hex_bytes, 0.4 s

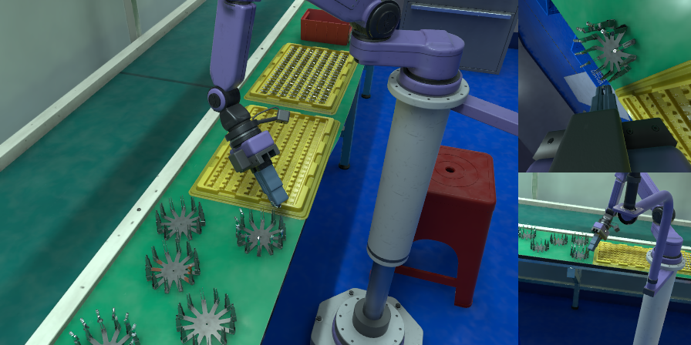R 35 611 688, 47 72 -51, -42 69 59, 4. Camera 673, 0 62 78, 100 0 0

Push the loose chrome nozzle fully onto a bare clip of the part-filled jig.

86B851785833859472FEA
